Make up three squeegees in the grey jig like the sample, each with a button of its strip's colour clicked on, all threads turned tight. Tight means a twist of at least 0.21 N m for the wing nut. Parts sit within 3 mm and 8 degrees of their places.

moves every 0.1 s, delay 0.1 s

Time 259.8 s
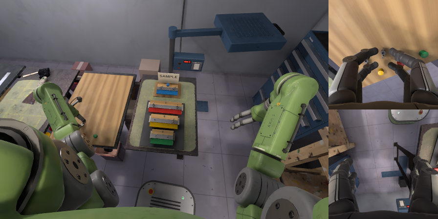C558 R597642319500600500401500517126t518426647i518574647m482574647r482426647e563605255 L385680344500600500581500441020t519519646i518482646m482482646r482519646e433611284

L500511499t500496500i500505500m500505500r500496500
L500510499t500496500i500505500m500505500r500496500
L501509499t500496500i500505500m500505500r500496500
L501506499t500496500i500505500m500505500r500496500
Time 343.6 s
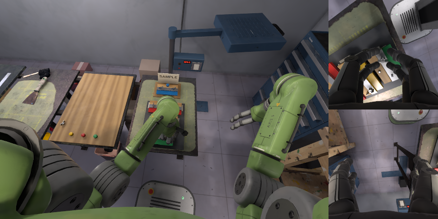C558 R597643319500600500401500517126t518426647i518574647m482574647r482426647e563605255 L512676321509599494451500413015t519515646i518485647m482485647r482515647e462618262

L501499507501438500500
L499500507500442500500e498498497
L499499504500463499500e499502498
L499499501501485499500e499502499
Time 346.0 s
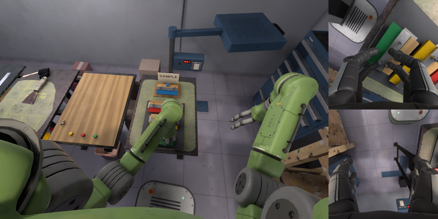C558 R597642319500600500401500517126t518426647i518574647m482574647r482426647e563605255 L504679322490599496462500593018t519517646i518483647m482482646r482519647e464626263

L499497501500515500500
L500495495500472500500e501495501
L502494492500448500500r500497499e501491501
L503493492500443500500r500499500
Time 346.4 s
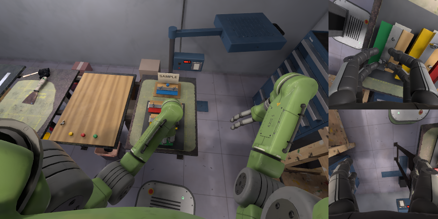C558 R597642319500600500401500517126t518426647i518574647m482574647r482426647e563605255 L504679322490599496467500594018t519517646i518483647m482483646r482516646e464628263

L504494493500442500500r500501500
L505495494500442500500r500502501
L506495496500442500500
L507496498500442500500
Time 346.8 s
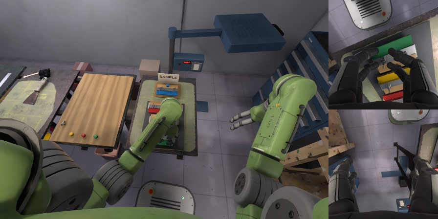C558 R597643319500600500401500517126t518426647i518574647m482574647r482426647e563606255 L507677319496599491408500539018t519517646i518483647m482483646r482517646e463624264

L507497499500443500500
L507499500500443500500
L507499502500442500500
L506500504500443500500e497498497
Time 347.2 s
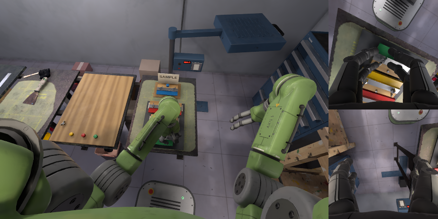C558 R597643319500600500401500517126t518426647i518574647m482574647r482426647e563606255 L510677319504599490409499459018t519517646i518483647m482483646r482518647e463619263

L505499505501443500500
L503500505501443500500
L502501506500443499500
L500504507500443499500
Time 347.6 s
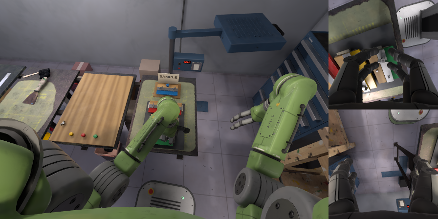C558 R597643319500600500401500517126t518426647i518574647m482574647r482426647e563606255 L512676322509600497468500405018t519517646i518483647m482483646r482518647e462617262

L499506507501442500500
L498508506501443500500
L496508506501443500500
L495508505500446500500e500502499
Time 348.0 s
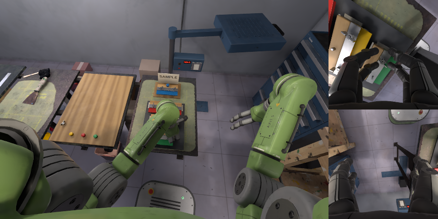C558 R597643319500600500401500517126t518426647i518574647m482574647r482426647e563606255 L512679325509599505548500412018t519517646i518483647m482483646r482518647e461615260

L497504503500465500500e500504500
hold
L499499500501498500500
L499500499
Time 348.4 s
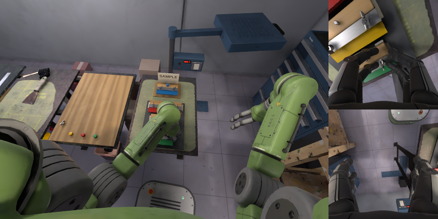C558 R597642319500600500401500517126t518426647i518574647m482574647r482426647e563605255 L511680327506599508579500439018t519517646i518483647m482483646r482518647e461615260

hold
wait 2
Lt500496500i500505500m500504500r500495500
hold
Lt500496501i500505500m500504501r500494500
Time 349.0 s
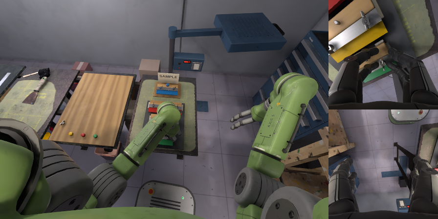C558 R597642319500600500401500517126t518426647i518574647m482574647r482426647e563605255 L511680327506599509579501439017t519516646i518484647m482484646r482517647e461615260

Lt500496501i500505500m500504501r500494500
Lt500495500i500505500m500505500r500499500
Lt500494499i500505500m500500499
Lt500494500i500506500
